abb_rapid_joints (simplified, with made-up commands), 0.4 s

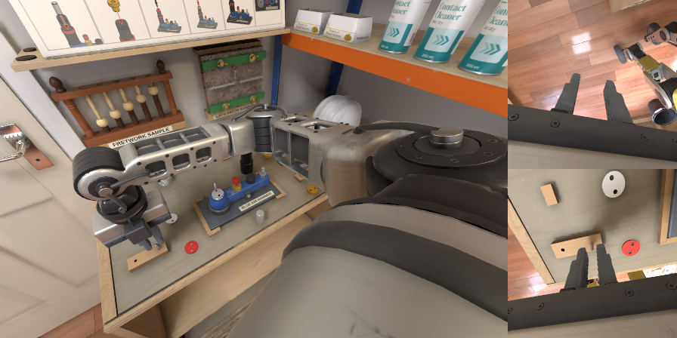R joints 67 28 -78 107 -109 96 92, 390 -71 62, 0 0 -100, -28 -96 0, 14. L joints 124 80 -105 128 107 -101 4, 310 309 239, 0 0 -100, -71 -70 0, 35. Torso joints 476. Base. Head -49 44. Camera 94 -62 473, 47 -54 -69, -75 -66 0
T_ROB_R: MoveAbsJ [66.9,28.0,-78.4,107.0,-109.4,96.3,92.2], v10, fine, tool0;
T_ROB_R: g_MoveTo 14.0;
T_ROB_L: MoveAbsJ [124.3,79.7,-104.6,128.4,106.7,-101.0,4.3], v10, fine, tool0;
T_ROB_L: g_MoveTo 35.0;
Set_torso [475.7];
Set_base [0.0,0.0,0.0];
Set_head [-48.9,44.0];

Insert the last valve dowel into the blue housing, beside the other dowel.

T_ROB_R: MoveAbsJ [64.8,27.9,-80.0,105.6,-112.0,93.8,91.3], v60, fine, tool0;
